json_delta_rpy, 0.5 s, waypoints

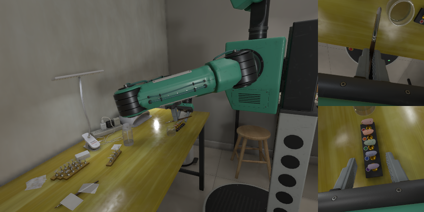R 480 -49 792, -5 70 -71, 100 7 0, 52. L 406 149 883, -18 -2 -98, 17 -98 -1, 7. Base. Camera -62 921 1234, 57 -77 -29, -81 -58 -7

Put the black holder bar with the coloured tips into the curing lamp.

{"right": {"position": {"x": -2.5, "y": 33.2, "z": -20.9}, "rotation": {"roll": 0.0, "pitch": -0.1, "yaw": 0.0}}, "left": {"position": {"x": -2.6, "y": 44.0, "z": -2.2}, "rotation": {"roll": 0.8, "pitch": -6.3, "yaw": 3.7}, "grip": 0.00}, "base": {"forward": 0.5, "left": 0.6, "turn_left": 0.0}}
